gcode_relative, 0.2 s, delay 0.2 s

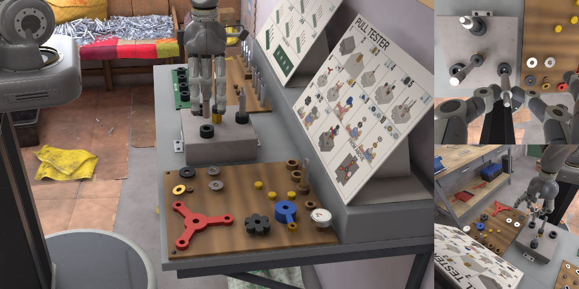R 464 -108 191, -2 -5 -100, -18 -98 5, 13, tips 0 -20 176, 30 94 176, 0 16 178, -30 94 177. Camera 220 -1124 716, 22 81 -55, 97 -26 0

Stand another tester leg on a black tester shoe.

G91 G1 X-0.2 Y0.8 Z-13.4 A0.0 B0.0 C0.0 S0.0
